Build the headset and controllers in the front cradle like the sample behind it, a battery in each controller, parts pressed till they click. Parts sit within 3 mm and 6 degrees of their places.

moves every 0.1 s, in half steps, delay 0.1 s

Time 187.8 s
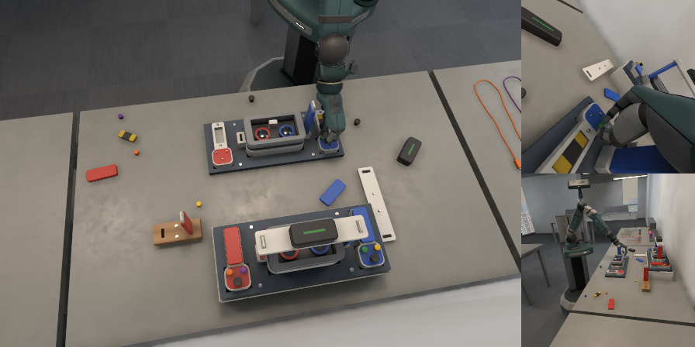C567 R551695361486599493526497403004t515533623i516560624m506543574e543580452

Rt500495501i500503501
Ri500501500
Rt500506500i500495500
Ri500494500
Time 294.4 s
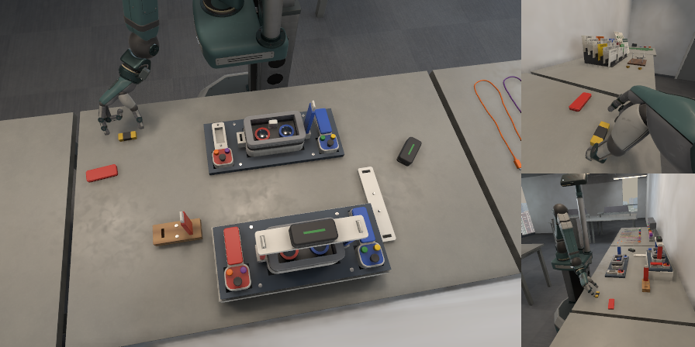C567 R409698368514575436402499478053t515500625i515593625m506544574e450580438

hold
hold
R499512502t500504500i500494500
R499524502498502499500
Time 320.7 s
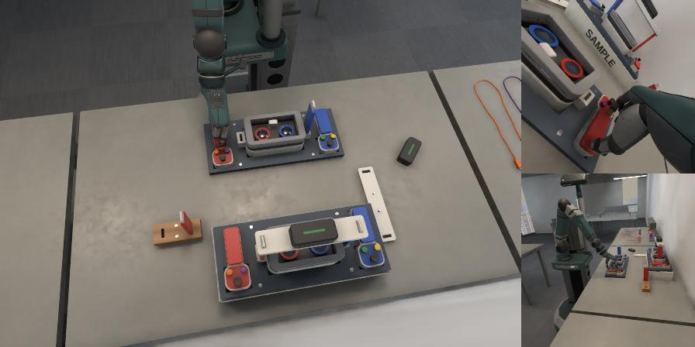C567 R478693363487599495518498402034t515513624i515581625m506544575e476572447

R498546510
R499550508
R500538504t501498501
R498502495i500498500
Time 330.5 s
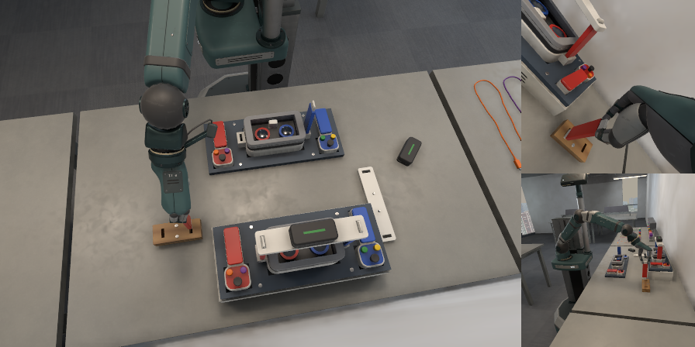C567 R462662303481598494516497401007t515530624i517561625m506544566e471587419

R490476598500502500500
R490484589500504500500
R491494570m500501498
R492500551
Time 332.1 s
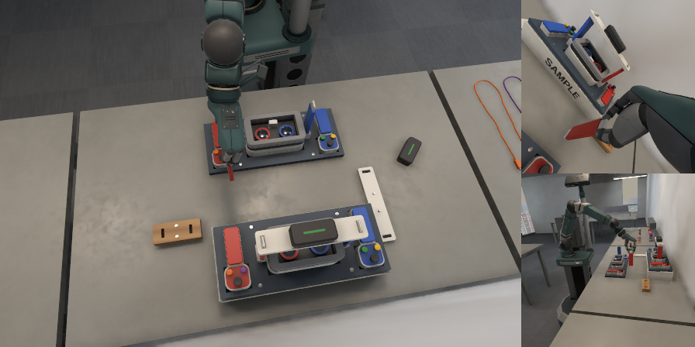C567 R499658329481598493524497403008t516530624i517562625m506545562e500576442

B480500512
R494500498
R494500498
hold
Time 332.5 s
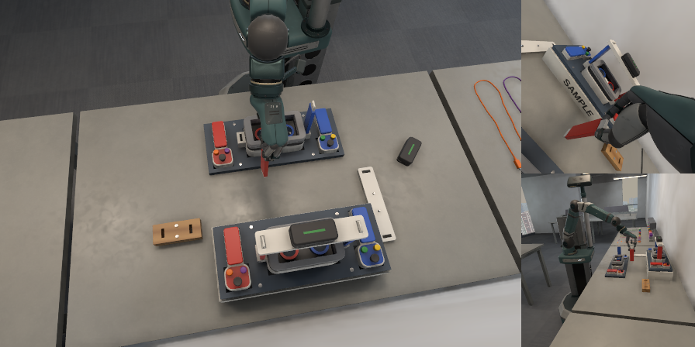C567 R507658330481598492526497403008t516530624i517562625m506545562e505576443

hold
hold
hold
hold
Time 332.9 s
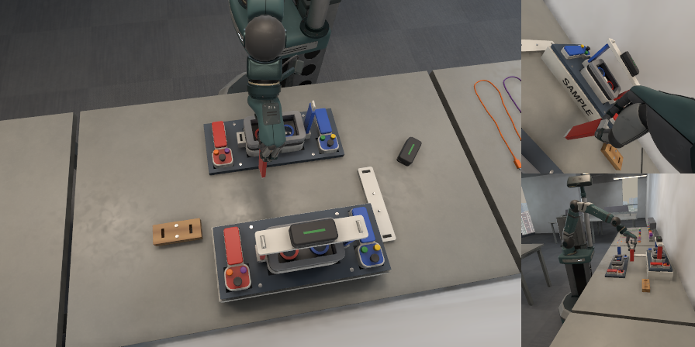C567 R507658330481598492526497403008t516530624i517562625m506545562e505576444

R499496502
R497486507500500500500
R491472518500502500500
R481464542500504500500
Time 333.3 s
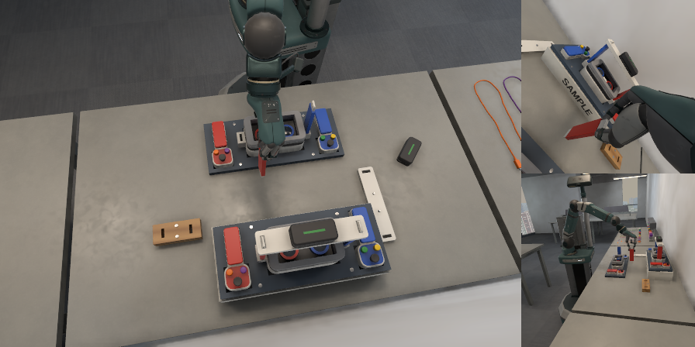C567 R506655331481598492525497403008t516530624i517562625m506545562e505575446

R469462565500506500500
R457466590502510501500
R449476604502512501500
R452500597502512501500
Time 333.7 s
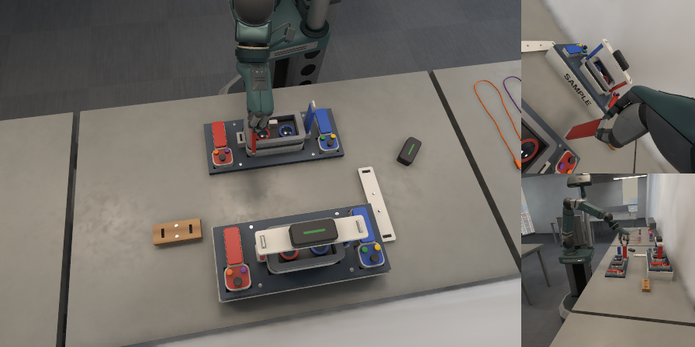C567 R497649351481598493518497402008t516530624i517562625m506545562e504569464

R460526577502510501500
R476546542
R489550515
R495534502
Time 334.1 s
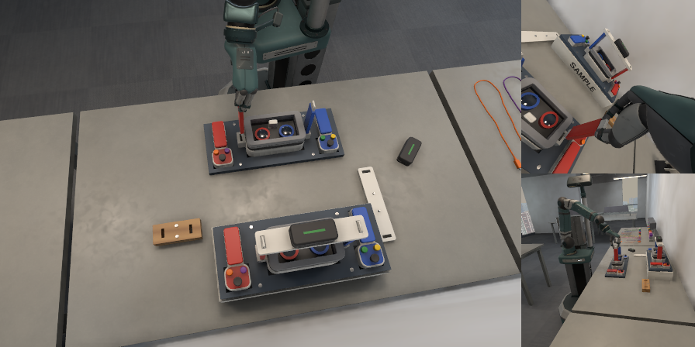C567 R493656359480598495515498401008t516530624i517562625m506545562e504568470

hold
hold
R500498500
Rt504519494
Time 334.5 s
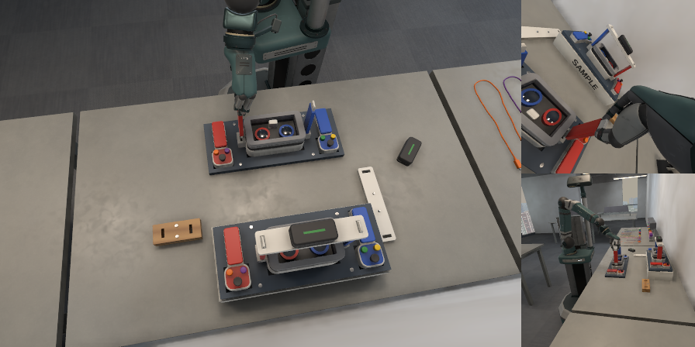C567 R493658359480598495515498401008t516530624i517562625m506545562e504568469

R501504498
R501508498
R500510500
R502508501
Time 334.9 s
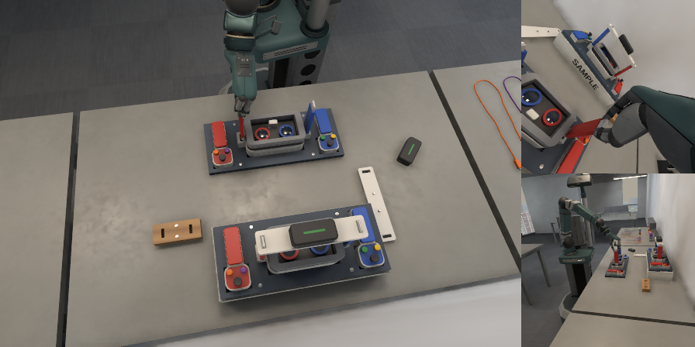C567 R493659359480598495515498401008t519530624i517562625m506545562e504569468

R502508501t500519494
R500506500
R500506500
R499506502
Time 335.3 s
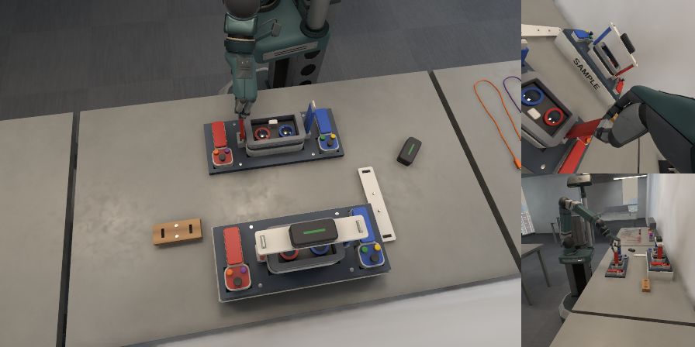C567 R493661359480598495515498401008t518531624i517562625m506545562e504569468

R500508500
R497512501
R499512502
R499512502
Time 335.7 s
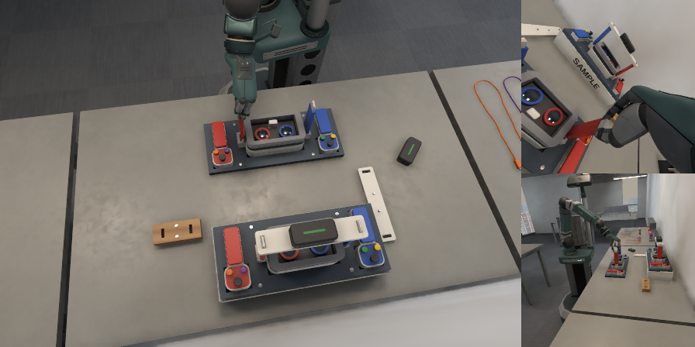C567 R493661359480598494515497401007t517531624i516562625m506545562e504569467

hold
hold
R501508503501496503500
R502504505502494505500
R501504503
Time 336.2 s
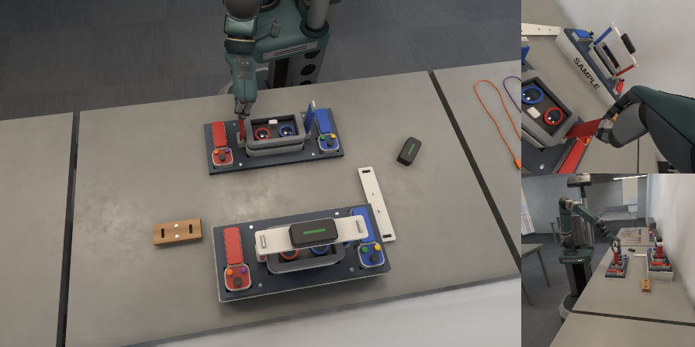C567 R493661359478597495517498402008t517531624i516562625m506545562e504569468

R497504501
R498504499
R501504498
R503504499
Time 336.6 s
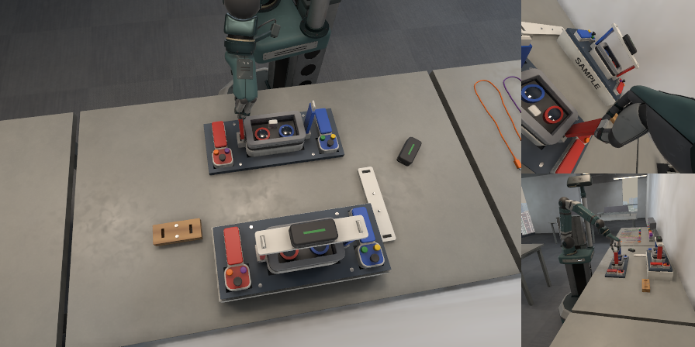C567 R493661359478597495518498402008t517531624i517562625m506545562e504569467

R502504501
R501504503
R500504504
R499506502
R499510502
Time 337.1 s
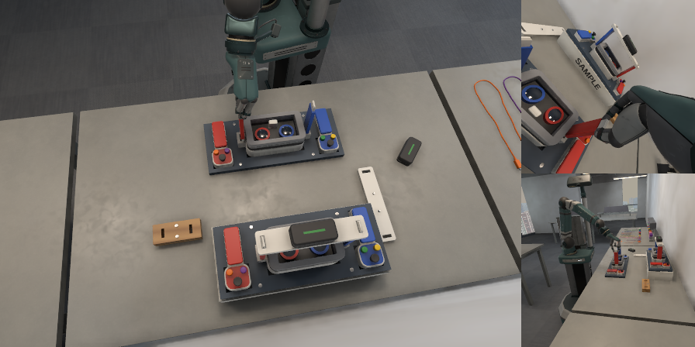C567 R493661359478597494518498402008t517531624i517562625m506545562e504569468

R500512500
R499512502
R499514502
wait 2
R499506502
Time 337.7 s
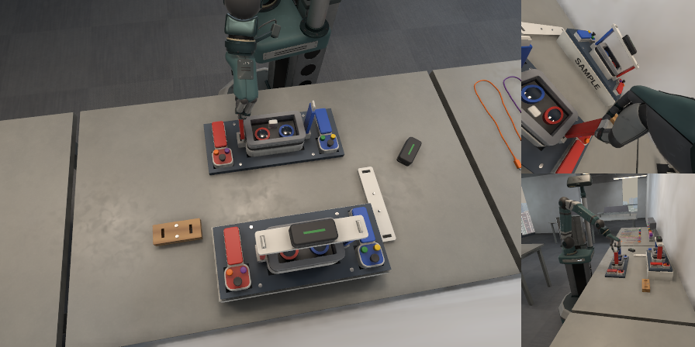C567 R493661359478597494518498402007t517531624i516562625m506545562e504569467

R499500502
R499492502
R499484502
R500486500
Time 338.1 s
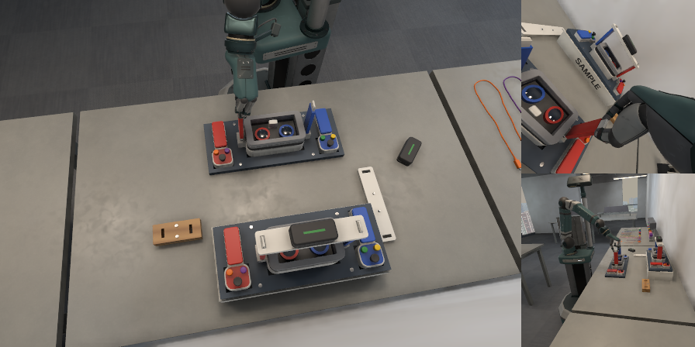C567 R493659359478597495518499402008t517531624i517562625m506545562e504569469

hold
hold
hold
R502502501500498500500
R502506501499498502500
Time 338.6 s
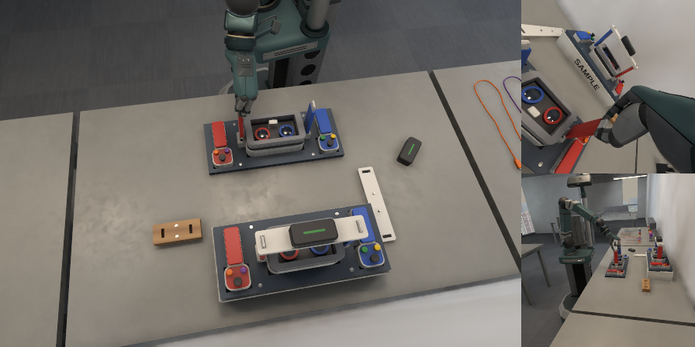C567 R493659359478597495518499402008t517531624i517562625m506545562e504569469

R502506501
R502506501
R500508500
R500508500
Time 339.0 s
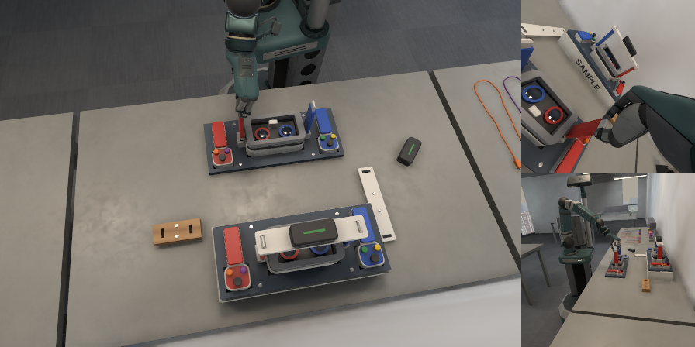C567 R493660359478597494519498402008t517531624i517562625m506545562e504569468

R500506500
R499506502
R499508502
R497510501
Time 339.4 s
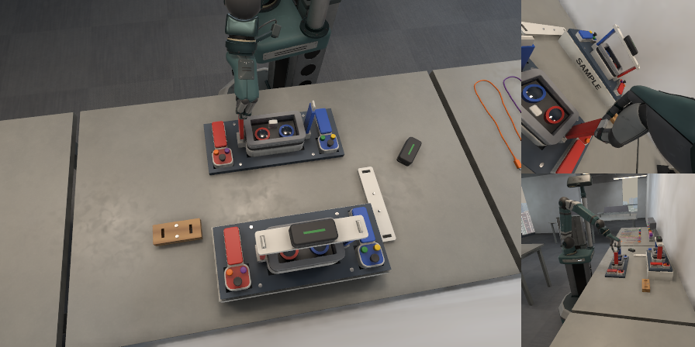C567 R493662359478597494519498402008t517531624i517562625m506545562e504569467

R498508499
hold
hold
hold
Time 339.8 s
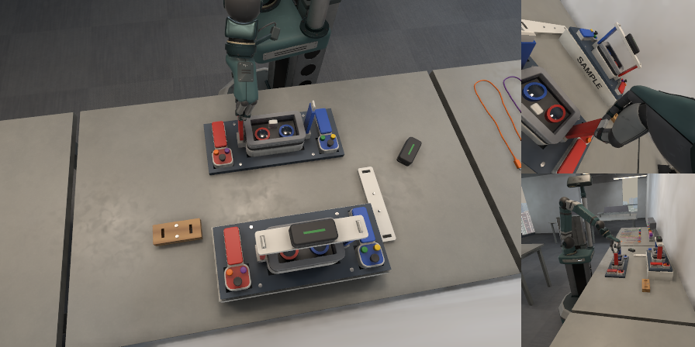C567 R493663359478597494519499402008t517531624i517562625m506545562e504569467

R500504500t502528489i504473488m500500501
R500510500t502533485i505468484
R500514500t503534484i506467483
R500516500t503534485
R500526500
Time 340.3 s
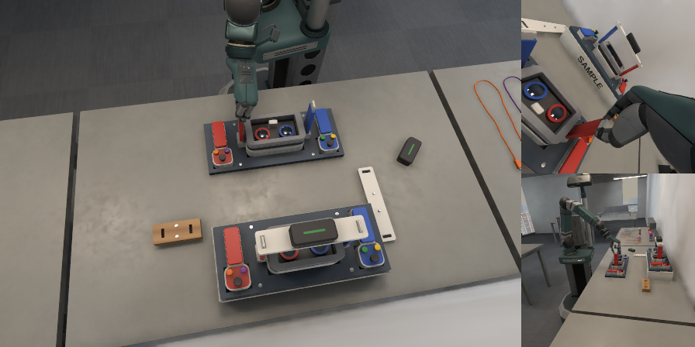C567 R493665359478597494519499402007t517531624i515562625m506545563e504569465

R499534502
R501542503
R501546503
R502534501
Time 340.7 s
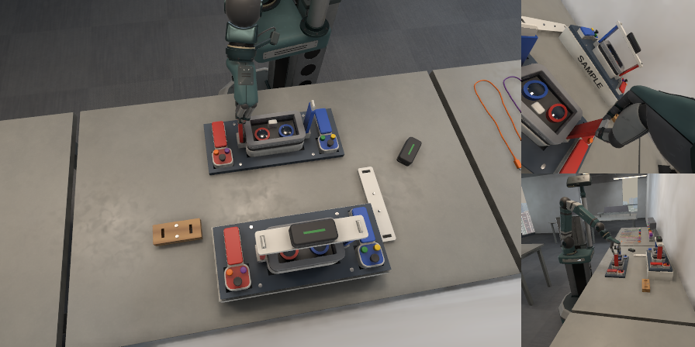C567 R493666359477597492518496402006t515532624i515562625m506545563e504569464

R502518501
R502510501
R502502501
hold
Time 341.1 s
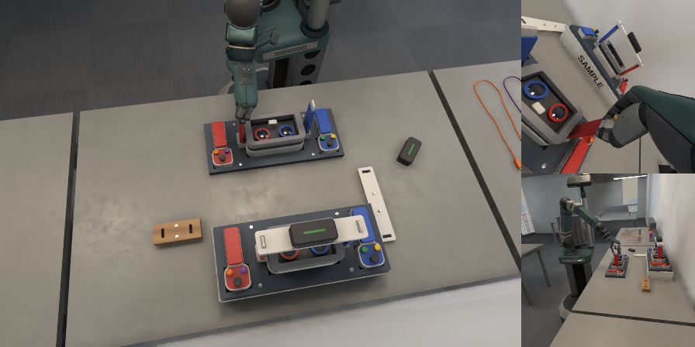C567 R493666359478597494519498402006t516532624i515562625m506545563e504569465

R500502500
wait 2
R500500500t502527489i505472488m500500499
Rt501520493i504478492
Rt501515496i503483495
R500500500t500511497i502486496
R500496500t500509498i501489497
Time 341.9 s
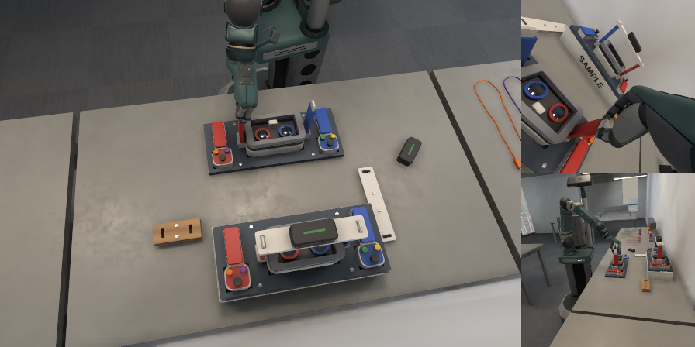C567 R493666359478597494518498402008t516531624i516562626m506545562e504569465

R499492502t500508498i501491497
Rt499507498i500492498
Rt499506498i501494498m500500501
Rm500500502
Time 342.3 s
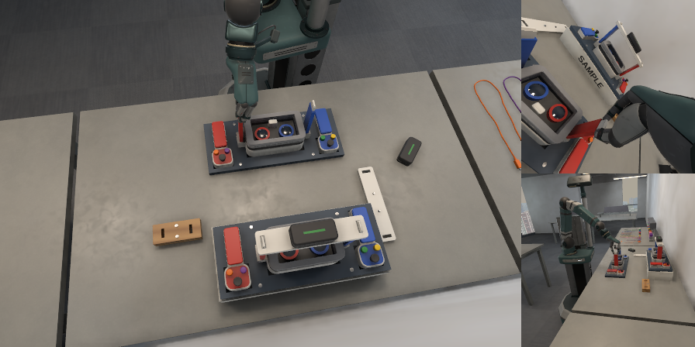C567 R493665359478597494519499402009t516530624i515562626m506545562e504569466

Rt499506499i501495499m500500503
R500496500t498505499
R500494500m500499502
R500492500m500499502
hold
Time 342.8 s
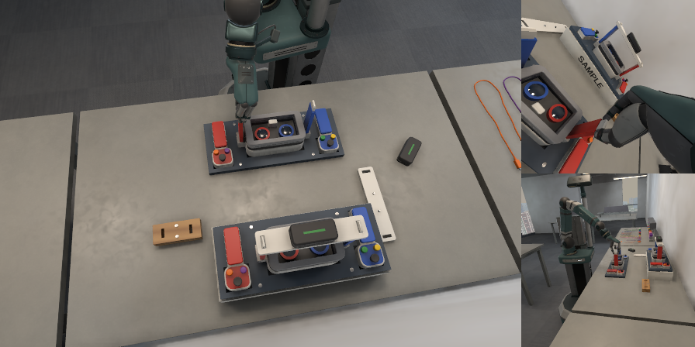C567 R493665359478597494519499402009t516530625i516563626m506544565e504569466

R500496500m500500502
Ri500495499
hold
R500498500t499503499i500496499
R500506500t500501500i501499500
R500512500t500499500i500501500
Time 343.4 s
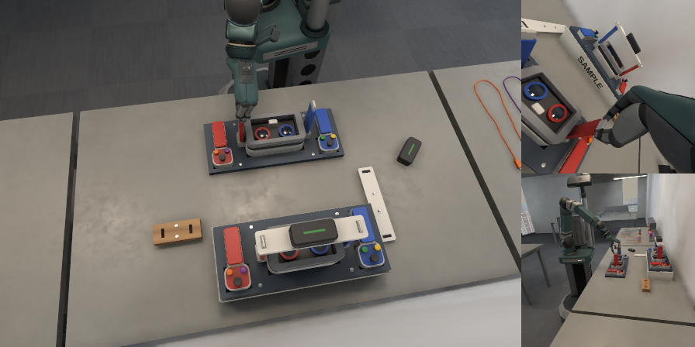C567 R493665359478597494519498402009t516529625i515563626m507544567e504569466

R499510502t500497500i500503500
R499502502t501495500i500505500
R500488500t500494499i500507499m500500502
R500474500t500497500
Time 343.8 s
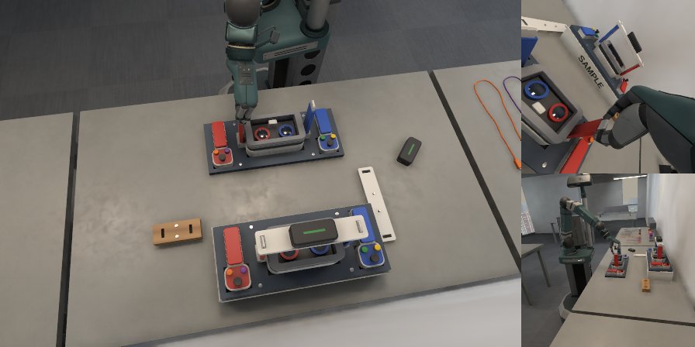C567 R493665359478597494519499402016t516525625i516568626m507544568e504569466

R500470500i499502500m500501503
R499474502t499501500m500500505
R500486500m500499504
Rm500499503
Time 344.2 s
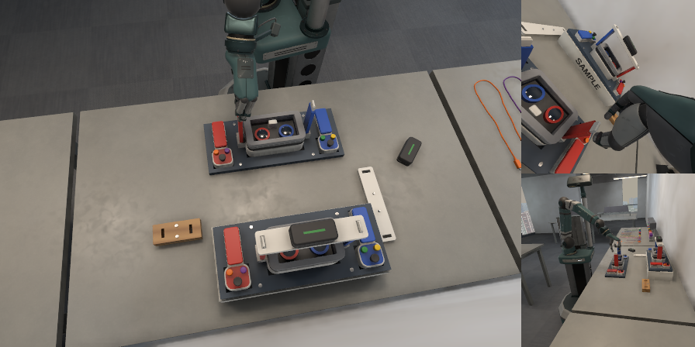C567 R493660359478597494519498402018t515524624i515570626m507544573e504569468

R500500500i500499499
hold
R502498501t500505500i500493500
R515494495501500498500i500496500
R531492487500498496500i500495500
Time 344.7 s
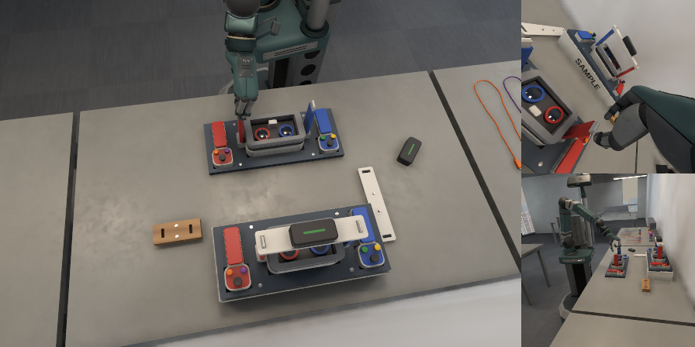C567 R494659359478597494519499402012t515527624i515566626m507543574e504569468

R554502479499498491500t500504500i501494500
R575518470500496489500t500504500
R593532462499496487500t500504500i501494500
R605540459500496485500t500504500i500495500
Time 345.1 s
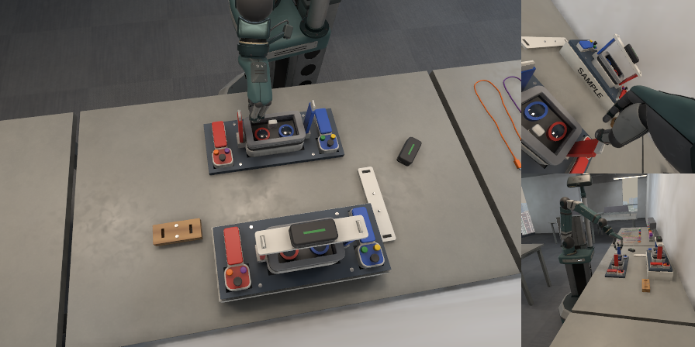C567 R506661354484599494521497402005t515531624i516561626m507543574e505570462

R612544459500498483500t500504500
R614546458500498483500t500504500
R612548457500500483500t500503499i501496499
R612552457500500483500t500502500i500500499
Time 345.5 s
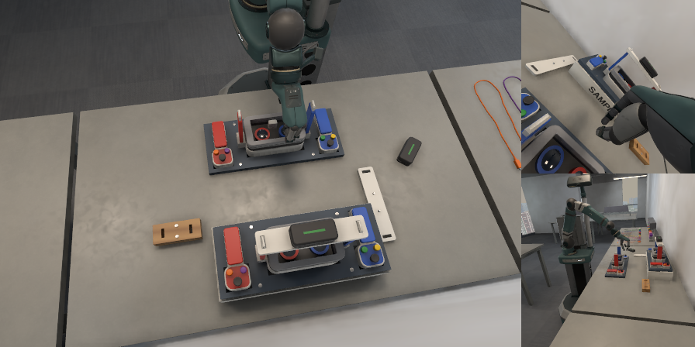C567 R528671345495600495522496402000t515536624i516556626m507543574e510574448

R612554459502500484500
R612554459502502484500i500502500
R610554458502502484500
R607556460502502484500
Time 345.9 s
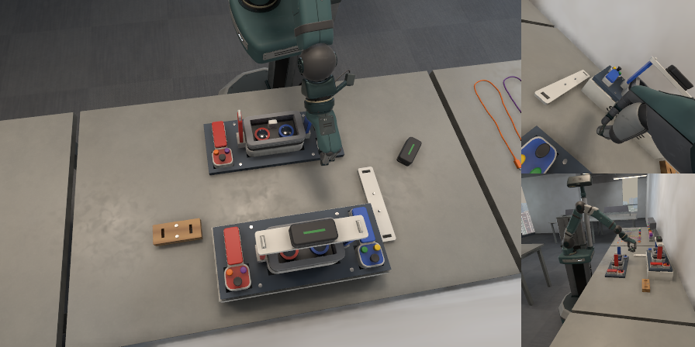C567 R554683335508600497520496402000t516537624i516556625m507543574e519583433

R599552463502504486500
R586548468502504486500
R566540475502504490500
R548532483501502492500
